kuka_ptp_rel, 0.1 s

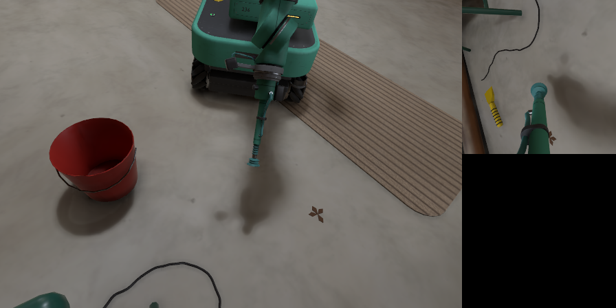R joints -2 29 39 85 6 -13 -113, 746 16 196, 61 1 -79, -72 -42 -55, 40. Torso joints 5. Camera 1112 -60 685, -62 3 -78, -9 99 10

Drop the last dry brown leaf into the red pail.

PTP_REL {A1 -1.73, A2 2.28, A3 -1.78, A4 -2.86, A5 2.13, A6 7.08, A7 -5.84}
